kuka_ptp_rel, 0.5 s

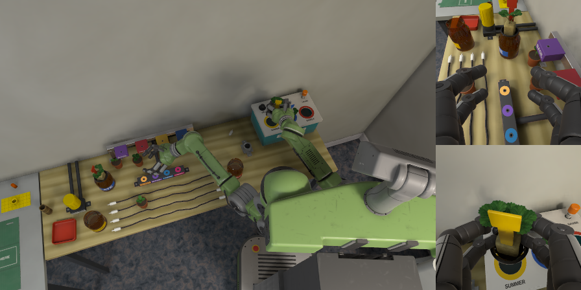R joints -40 -4 56 56 -17 -65 146, 641 121 266, 88 12 -47, 14 -99 0, 11, tips 19 -15 144, 18 12 143, -18 23 146, -18 -22 146. L joints 42 -12 59 53 109 84 -53, 359 685 189, -14 80 -58, 99 17 0, 56, tips 18 36 146, 18 -36 146, -18 -37 147, -18 36 146. Torso joints 779. Base. Camera -210 384 1446, 47 0 -88, 3 -100 2

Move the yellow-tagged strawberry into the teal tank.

R: PTP_REL {A1 -0.11, A2 0.26, A3 -3.50, A4 -1.11, A5 -3.19, A6 3.96, A7 1.82}
R: GRIP(9.6)
L: GRIP(56.6)
